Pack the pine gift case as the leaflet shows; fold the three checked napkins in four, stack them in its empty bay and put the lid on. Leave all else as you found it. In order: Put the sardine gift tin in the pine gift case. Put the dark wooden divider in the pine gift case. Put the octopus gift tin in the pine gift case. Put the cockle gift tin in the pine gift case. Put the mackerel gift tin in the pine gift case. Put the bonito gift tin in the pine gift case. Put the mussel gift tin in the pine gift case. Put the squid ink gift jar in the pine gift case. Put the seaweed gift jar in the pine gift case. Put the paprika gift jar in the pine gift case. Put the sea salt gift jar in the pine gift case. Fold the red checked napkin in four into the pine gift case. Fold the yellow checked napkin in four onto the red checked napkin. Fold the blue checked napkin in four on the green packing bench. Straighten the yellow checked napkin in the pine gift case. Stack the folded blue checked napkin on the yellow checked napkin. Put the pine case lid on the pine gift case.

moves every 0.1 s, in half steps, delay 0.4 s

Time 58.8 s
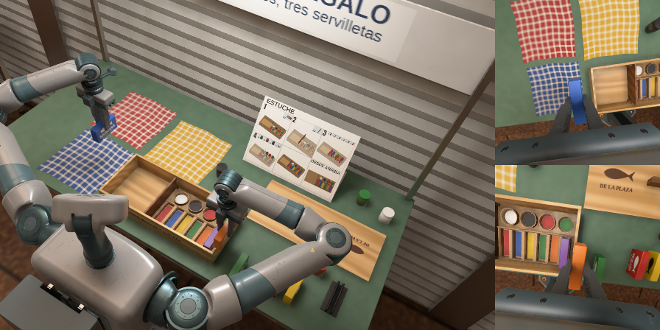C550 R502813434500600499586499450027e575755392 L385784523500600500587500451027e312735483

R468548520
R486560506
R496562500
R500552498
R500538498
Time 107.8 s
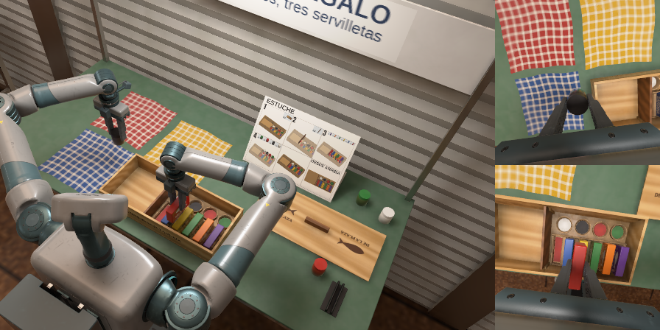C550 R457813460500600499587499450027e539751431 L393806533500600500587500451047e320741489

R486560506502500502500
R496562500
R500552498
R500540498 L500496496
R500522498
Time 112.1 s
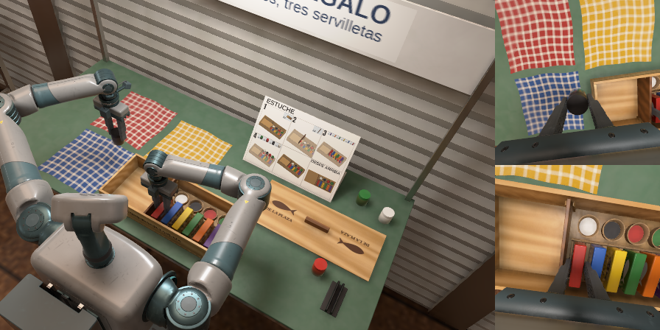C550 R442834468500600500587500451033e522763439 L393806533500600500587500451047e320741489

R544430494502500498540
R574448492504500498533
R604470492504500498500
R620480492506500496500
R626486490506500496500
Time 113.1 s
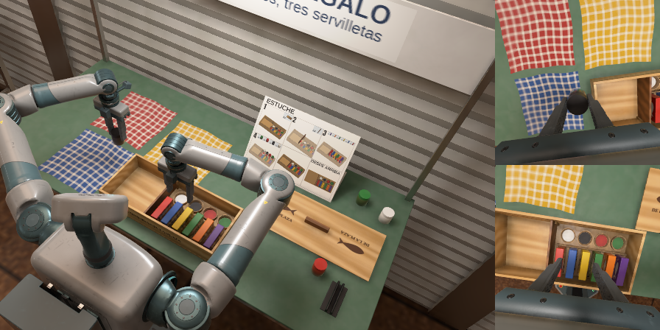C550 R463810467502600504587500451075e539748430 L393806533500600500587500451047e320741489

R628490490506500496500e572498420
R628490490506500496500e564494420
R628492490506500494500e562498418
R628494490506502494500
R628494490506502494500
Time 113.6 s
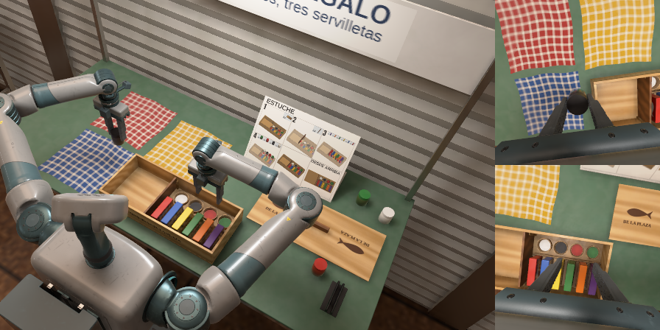C550 R489808466504600508588501452075e558748415 L393806532500600500587500451047e319741489

R630496490508500496500
R630498492508500496500
R630498492508500494500
R630498492508500494500
R628500490510500494500e532506422
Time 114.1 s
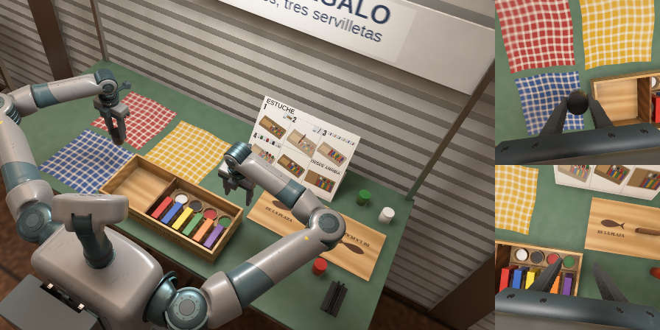C550 R515807465507599512587500451075e571748397 L393806532500600500587500451047e319741489

R630500490510500494500
R630500490510500494500
R630500490508502494500
R628502490508502494500
R628502490508502494500
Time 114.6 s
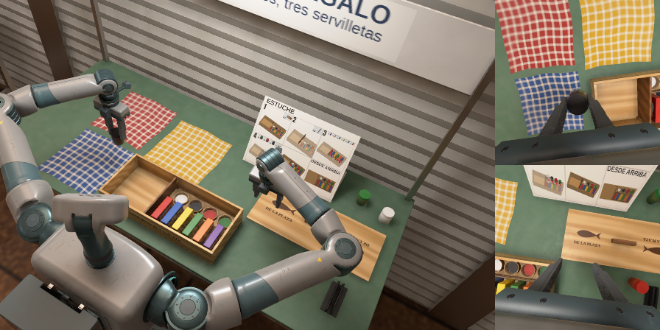C550 R541807464509598518588500452075e580751380 L393806533500600500587500451047e319741489

R628502492510500494500
R630500492510500494500e510508452
R628500492510500494500e508508458
R626500490510500494500e506504468
R622500490508500494500
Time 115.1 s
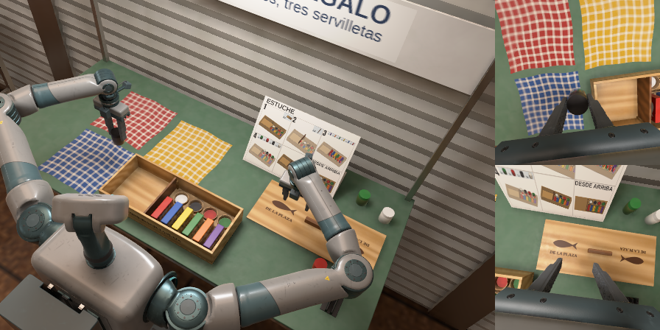C550 R568807463513596524587500451075e584753366 L393806532500600500587500451047e319741489

R610500492508500494500
R592500494508502494500
R568498494
R548498496
R526496496502500498500
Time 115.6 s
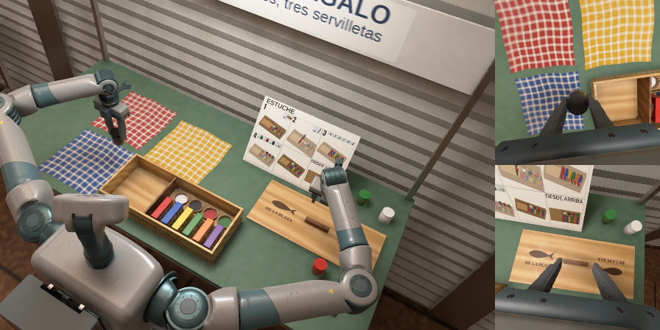C550 R594808462516594530588501452075e586754357 L393806532500600500587500451047e319741489

hold
hold
R500498498
hold
hold
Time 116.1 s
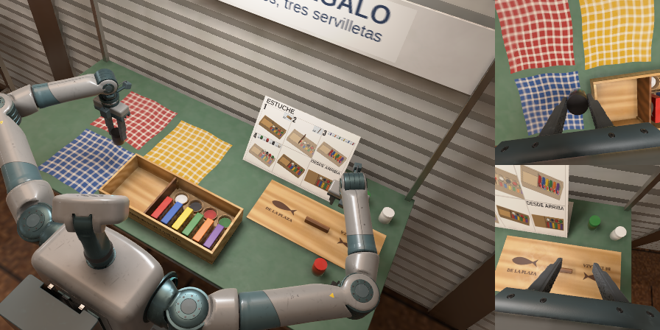C550 R608808462518593533587501451075e587756355 L393806532500600500587500451047e319741489

hold
R498498498
R496498500
hold
hold
R498498498
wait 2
B503498500
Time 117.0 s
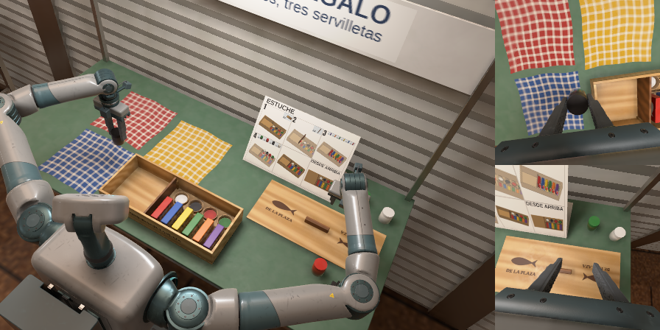C550 R609808462518593533587500451075e587756355 L393806532500600500587500451047e319741489

B513492500
B527483500
B538476500
B542472500
B540473500
B533479501
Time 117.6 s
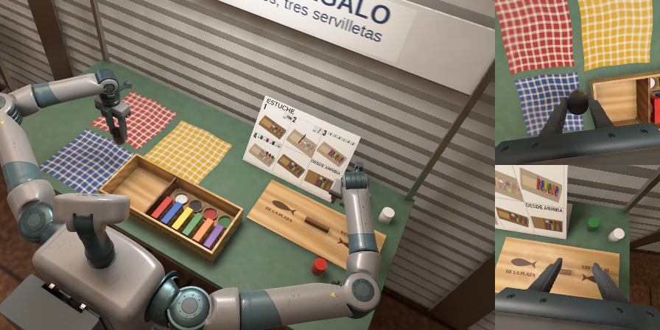C550 R611807463519592533587500451075e589756356 L395806534501600500587500451047e321741490

B520488501
hold
hold
hold
hold
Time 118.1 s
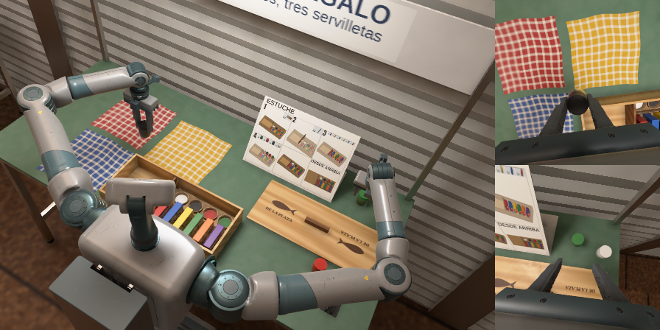C550 R633809475517593533587501451075e609756367 L418806545499600500587501451047e342741501

hold
hold
hold
hold
hold
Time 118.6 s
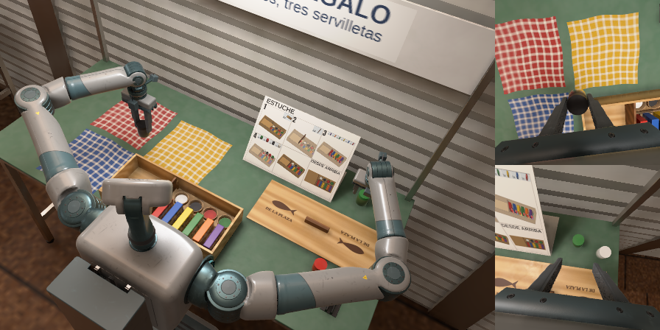C550 R632808475518593533587500451075e611756368 L416806545500600500587500451047e343741502

hold
hold
hold
hold
R500502502500500500497
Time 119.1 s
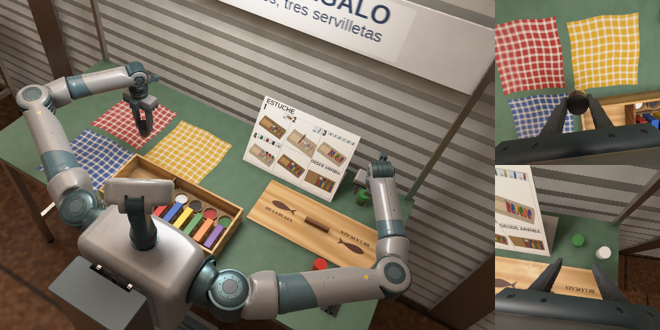C550 R632808475518593533587500451075e611756368 L417806545500600500587500451047e343741502

R504508508
R510522520
R516534532
R520546542
R524554550
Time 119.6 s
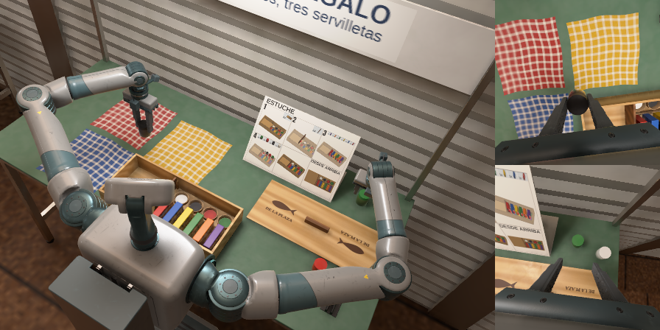C550 R633808475518593533587500451072e611756368 L417806545500600500587500451047e343741502

R526556556
R526558556
R524554552
R522546544
R516534534
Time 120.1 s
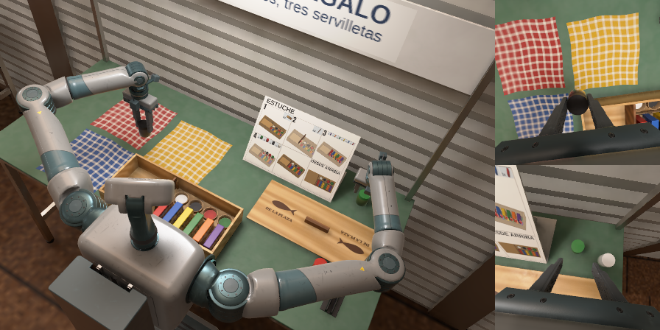C550 R636815482518593533587500452072e610759376 L417806545500600500587500451047e343741502

R512522522
R506512512
hold
hold
hold
